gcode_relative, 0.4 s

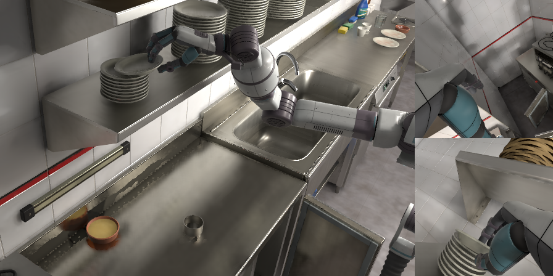R 619 -898 708, 42 -61 -67, 38 -56 74, 22, tips 22 36 153, 29 76 155, 6 81 155. L 682 -130 928, 0 0 -100, -100 0 0, 119, tips 21 14 152, 30 -130 154, 6 -130 154. Camera 1590 -178 1262, -73 -40 -55, -53 84 9

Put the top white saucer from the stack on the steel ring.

T1 G91 G1 X0.0 Y0.0 Z0.0 A0.0 B0.0 C0.0 S6.5
T1 M100 (thumb) -0.8 6.3 0.0
T1 M100 (index) 0.0 -7.2 0.1
T1 M100 (middle) 0.0 -6.2 0.1
